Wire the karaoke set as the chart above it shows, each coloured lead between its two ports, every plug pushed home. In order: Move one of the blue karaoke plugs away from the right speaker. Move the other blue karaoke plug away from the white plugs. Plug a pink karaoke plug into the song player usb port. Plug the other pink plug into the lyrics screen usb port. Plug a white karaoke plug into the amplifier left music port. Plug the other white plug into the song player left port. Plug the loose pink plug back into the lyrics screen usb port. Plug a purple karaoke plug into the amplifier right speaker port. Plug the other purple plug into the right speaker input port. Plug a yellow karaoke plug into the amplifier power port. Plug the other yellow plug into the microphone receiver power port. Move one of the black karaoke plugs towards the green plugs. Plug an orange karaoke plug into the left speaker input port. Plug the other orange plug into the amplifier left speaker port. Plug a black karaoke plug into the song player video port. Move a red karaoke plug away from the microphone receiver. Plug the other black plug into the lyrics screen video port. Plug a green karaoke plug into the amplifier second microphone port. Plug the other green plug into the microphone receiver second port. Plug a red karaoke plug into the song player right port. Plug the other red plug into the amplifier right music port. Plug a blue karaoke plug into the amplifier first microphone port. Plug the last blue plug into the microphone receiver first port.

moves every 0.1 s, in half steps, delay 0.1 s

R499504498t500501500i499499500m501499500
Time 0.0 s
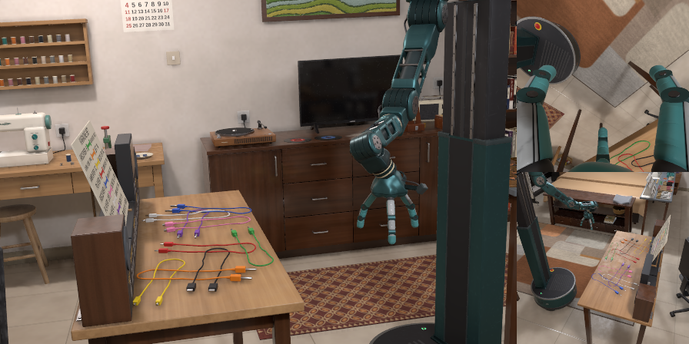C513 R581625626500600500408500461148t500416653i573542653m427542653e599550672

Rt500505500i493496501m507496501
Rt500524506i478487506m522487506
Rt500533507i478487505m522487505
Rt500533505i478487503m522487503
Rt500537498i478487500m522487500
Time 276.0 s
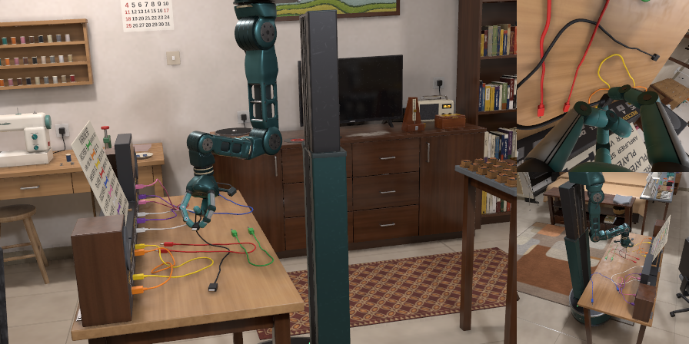C513 R448628662483582445476443421027t500530607i516509650m484509650e503580717

R469502535500554500500
R470502537500550500500
R481502524500532500500
hold
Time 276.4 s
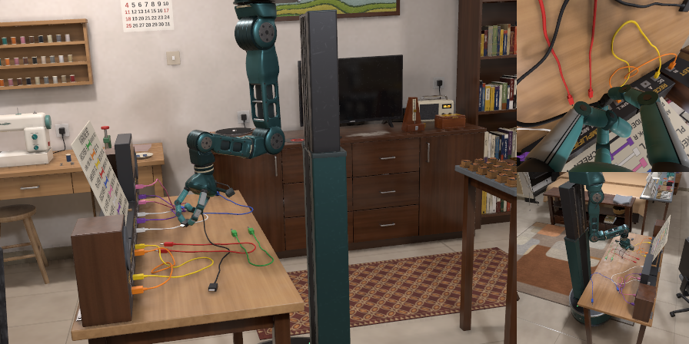C513 R441628670464582455449443436027t500529607i516509650m484509650e505579719

hold
R501504494
R498504501502504499500
R488502524500522500500
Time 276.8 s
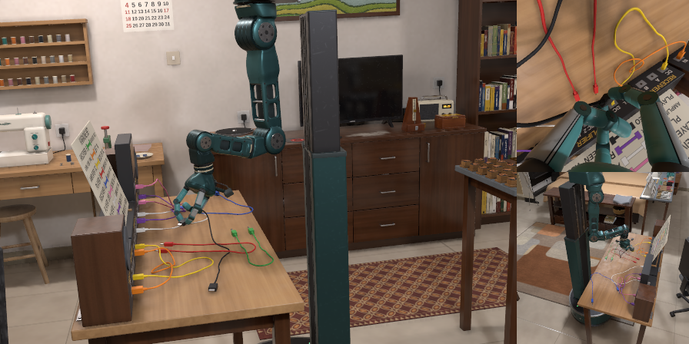C513 R440628672462582457446443438027t500530607i516509650m484509650e505579719

R474502549500542500500
R470502567500552500500
R469500572501554502500
R470500577501554502500
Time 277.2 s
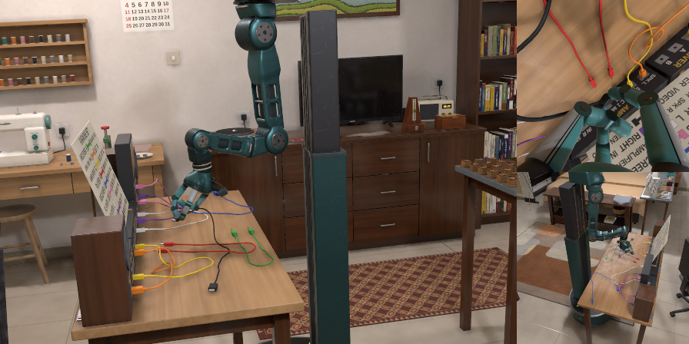C513 R434627684451582470430443457027t500529607i516509650m484509650e507579719

R469500582501552502500
R474498593501546502500
R481498603501540502500
R491498606500532503500
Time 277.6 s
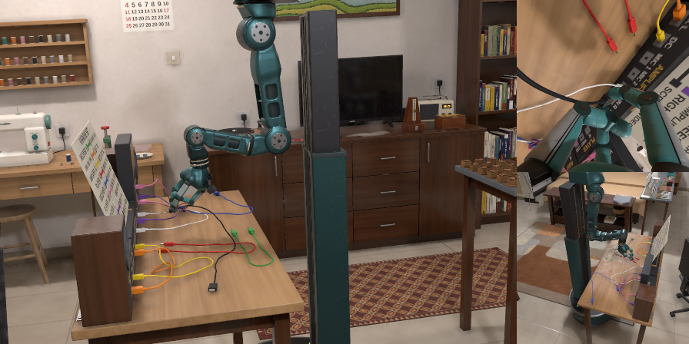C513 R428627704443582489420442484027t500530607i516509650m484509650e510579717

R498496608501524504500
R506496607504518505500
R513496605504516505500
R520496602502514506500
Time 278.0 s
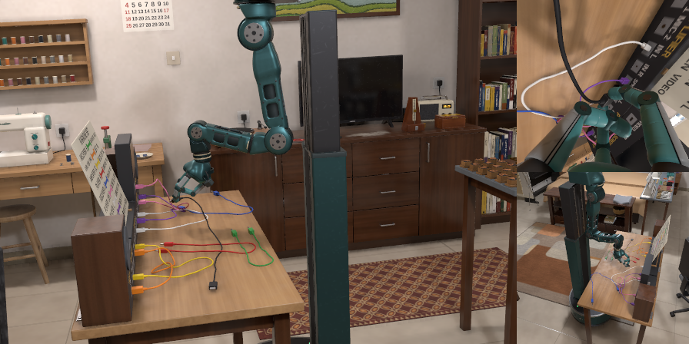C513 R428626728440580498420440498027t500530607i516509650m484509650e513578713

R527496601502512506500
R532496601502512506500
R530496605504512505500
R519496610502514503500
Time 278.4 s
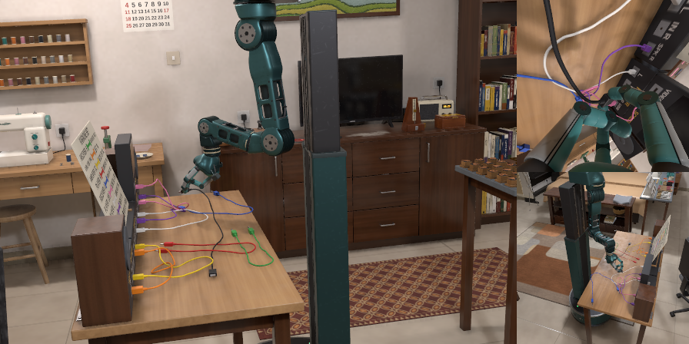C513 R433624751437577504423437505027t500530607i516509650m484509650e512578707

R507498614503516500500
R495498615503518500500
R490498614502520499500
R487498604502520499500
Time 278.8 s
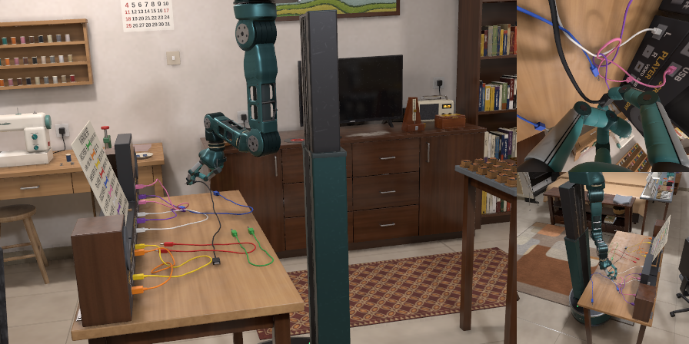C513 R434624775436576512425435514027t500530607i516509650m484509650e501580712

R487498594502518499500
R486500579500514497500
R485500571500512497500
R486502565500512497500
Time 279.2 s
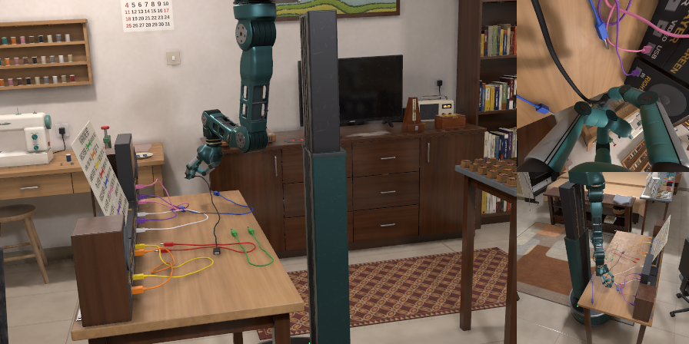C513 R431623795439577519426436523027t500529607i516509650m484509650e491578726

R486502562500512497500
R486502562500512497500
R485500561500512497500
R489500553500510497500
